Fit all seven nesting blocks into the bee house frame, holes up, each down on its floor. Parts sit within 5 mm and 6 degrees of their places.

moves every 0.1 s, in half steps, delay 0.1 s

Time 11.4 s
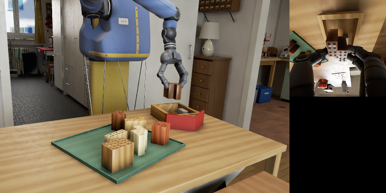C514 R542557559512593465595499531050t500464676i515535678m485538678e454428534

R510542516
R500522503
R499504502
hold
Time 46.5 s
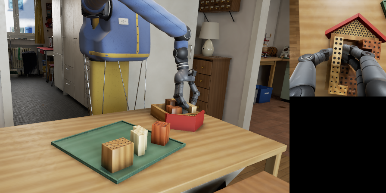C514 R559578549519593468411502454022t500476676i515521678m485520678e460445534

Rt500508498i500493498m500494498
Rt500499500i500499500m500499500
Rt500498500i500501500m500502500
Rt500498500i500503500m500503500
Rt500497500i500504500m500504500
Rt500493500i500509500m500510500
R500502503499500502500t500495500i500507499m500511500
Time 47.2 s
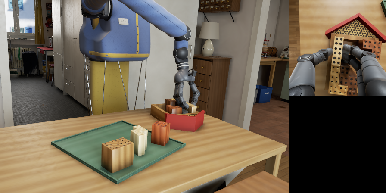C514 R559578549519593468411502454028t500473676i515525678m485522677e460445533

Rm500511500
Rt500499500i500501500m500508501
Rm500506501
hold
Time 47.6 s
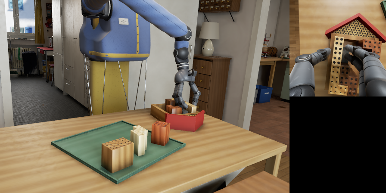C514 R559578549518593467411501454042t500468676i515531678m485533677e461445534

Rm500503501
hold
Rm500501502
hold
R502484501t500490500i500509500m500511501e494478501
R502450501t500485500i500515500m500519500
R493426489502510494500m500513499
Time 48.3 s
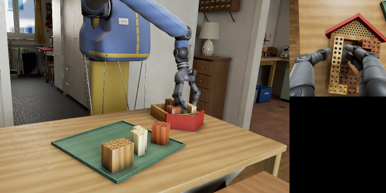C514 R559576549518593467411501454052t500462677i515535678m485539679e461440534

R478428467510532485500m500504499
R467448443515548478500
R461476430517554478500m500498500
R462494432517556478500
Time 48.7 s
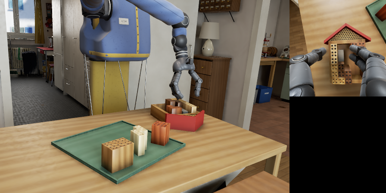C514 R555563542521593469404513474071t500453676i515545678m485547678e448437531

R464502436517558478500e418522483
R466500440517558478500
R468498441517556478500
R467500443519556479500
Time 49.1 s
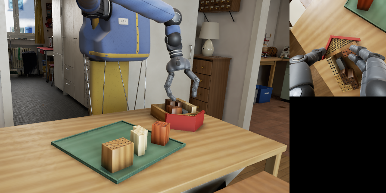C514 R547562525523593473408530524071t500453676i515546678m485546678e426444527

R467502443519556479500
R467500443519558479500
R468500444521558481500e440524498
R470500445521556481500e443518501
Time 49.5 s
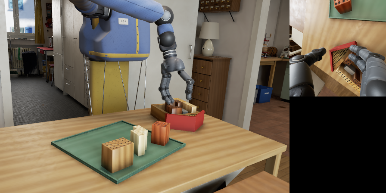C514 R540562513526593476429536561071t500453676i515546678m485546678e416449526

R470500445521556481500
R467502445522556482500
R467500443522558482500
R465500441521558483500
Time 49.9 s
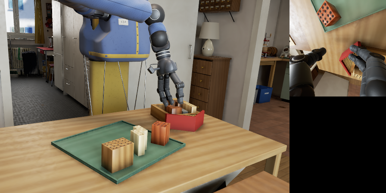C514 R534562501530593480467530589071t500453676i515546678m485546678e404454526

R463500437522556485500
R464502433522556485500e466518504
R462510432522556485500e468520505
R468518441521548486500e476526504
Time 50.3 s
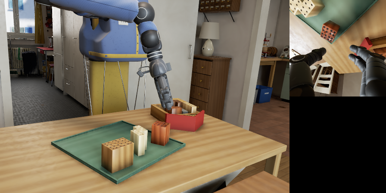C514 R525562485533593483517512598071t500453676i515546678m485546678e394460527

R472534458516538490500e485534503
R484532475509526495500e493526502
R495518493504512498500e503510500
hold
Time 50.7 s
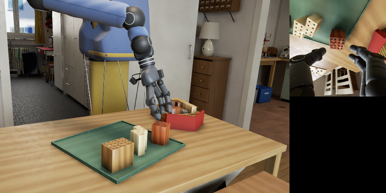C514 R520568476534593485540499591071t500453676i515546678m485546678e392465527

R502494504
hold
hold
R500516500
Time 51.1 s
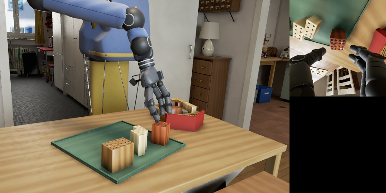C514 R520568476535593485541499591071t500453676i515546678m485546678e391465527

R501532498498500499500
R502540501
R500540503
R500532503
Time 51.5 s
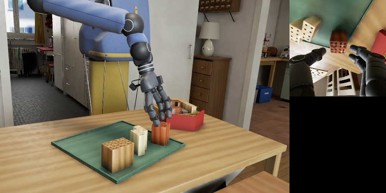C514 R520575476535592485541499591071t500453676i515546678m485546678e392469528

R499524504
R499514504
hold
hold
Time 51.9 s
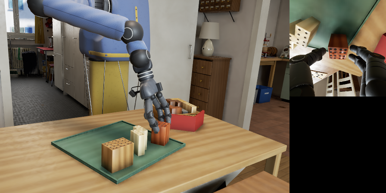C514 R520579476535592485541499591071t500453676i515546678m485546678e392471528

hold
Rt500505500i500495500m500495500
hold
Rt500505500i500495500m500495500
Rt500505500i500495500m500495500
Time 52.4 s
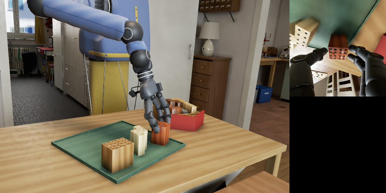C514 R520579476535592485541499591063t500457676i515542678m485542678e392471528

Rt500505500i500495500m500495500
Rt500505500i500495500m500495500
Rt500505500i500495500m500495500
Rt500499500i500499500m500499500
Rt500506499i500495499m500496499
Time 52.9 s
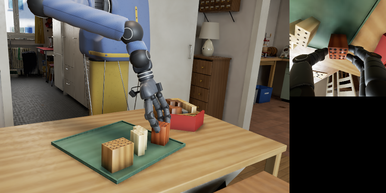C514 R520579476535592485541499591052t500462677i515536678m485537678e392471528

Rt500513497i500491498m500491498
Rt500518495i500487497m500487497
Ri500487497
R500478503t500517496i500486497m500486497
R500442503
R500406503e494454498
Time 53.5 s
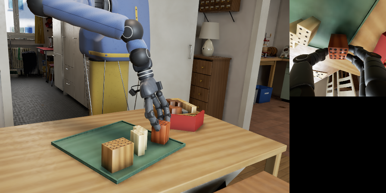C514 R520576476535592485541499591050t500464676i515536678m485536678e392470528

R501386506e494442498
R503396531500492500500
R507430572502482501500
R509462604502472501500
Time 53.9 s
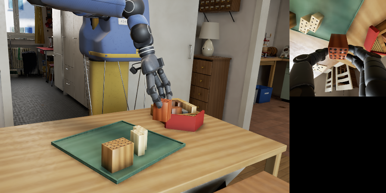C514 R520555480536592486538499593050t500464676i515536678m485536678e389460528

R512486620500466500500
R514498624500464500500
R513502625502460501500e494490501
R513502625502458501500e500488500
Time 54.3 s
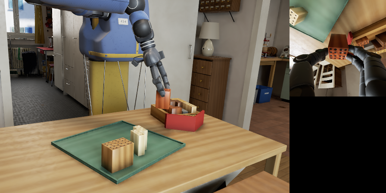C514 R523552506538592495514500599050t500464676i515536678m485536678e384459529

R513500625503458500500
R513504625503460500500
R512502622502460501500
R512504622502462501500
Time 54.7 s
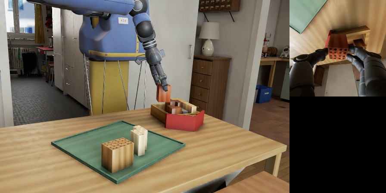C514 R525552532538592506484500599050t500464676i515536678m485536678e385458528

R514506621503466500500e522494495
R510516603503472500500
R506530569500482500500
R506530538500490500500
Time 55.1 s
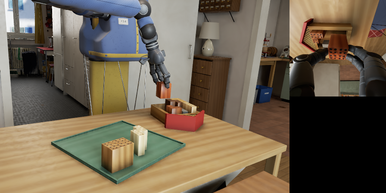C514 R527555557535592515461500592050t500464676i515536678m485536678e392459527

R502516517
hold
hold
hold
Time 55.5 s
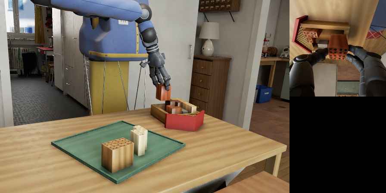C514 R527557558535592516459499591050t500464676i515536678m485536678e392460527

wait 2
R502502501
hold
R500502503500498500500
hold
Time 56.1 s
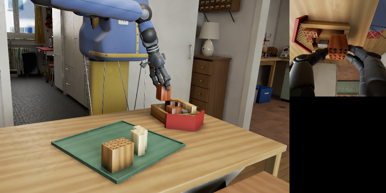C514 R527557558535592516459499591050t500464676i515536678m485536678e393460527

R500500503500500500500
hold
R500502503
R500506503500502500500
R500514503
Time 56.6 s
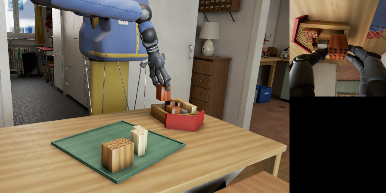C514 R527558558535592517459499591050t500464676i515536678m485536678e393461527

R502522504
R505528504
R505534504
R502534504
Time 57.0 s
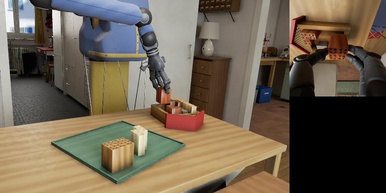C514 R528563558535592517459499591050t500464676i515536678m485536678e394464527

R500534503
R498538503e499512502
R495544506
R495538506
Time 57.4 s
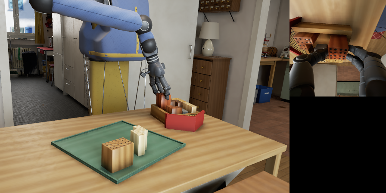C514 R527571559535592517459499591050t500464676i515536678m485536678e394468527

R496532505
R499522504
R499516504
hold
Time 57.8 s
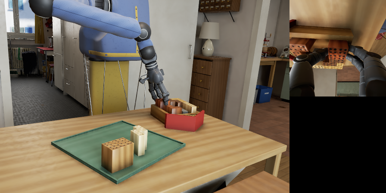C514 R527577559535592516459499591050t500464676i515536678m485536678e394471527

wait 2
R500504503t500509498i500493499m500493499
Rt500501500i500499500m500499500
Rt500498500i500501500m500501500
Rt500498500i500503500m500503500
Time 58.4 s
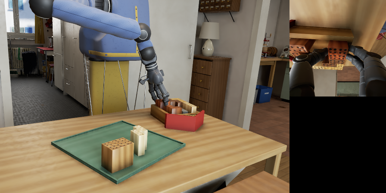C514 R527578559535592516459499591053t500461677i515536678m485537678e394472527

Rt500497500i500504500m500504500
Rt500493500i500509500m500508500
Rt500492500i500512501m500507500
Ri500513501
Ri500511501
